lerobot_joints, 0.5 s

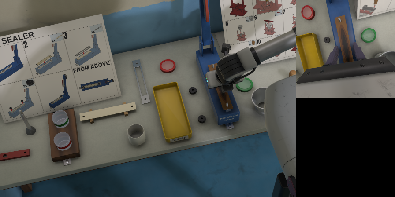R joints 37 99 -104 131 -120 77 101, 659 161 83, 45 0 -89, 0 -100 0, 45. Torso joints 656. Camera -313 453 1384, 60 -3 -80, -19 -98 -10
{"j1.pos": 36.8, "j2.pos": 99.0, "j3.pos": -103.7, "j4.pos": 131.4, "j5.pos": -119.6, "j6.pos": 77.1, "j7.pos": 100.6, "grip.pos": 41, "t1.pos": 656.2}

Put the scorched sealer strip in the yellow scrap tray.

{"j1.pos": 36.7, "j2.pos": 98.7, "j3.pos": -104.1, "j4.pos": 131.4, "j5.pos": -120.1, "j6.pos": 77.3, "j7.pos": 101.2, "grip.pos": 5, "t1.pos": 656.2}
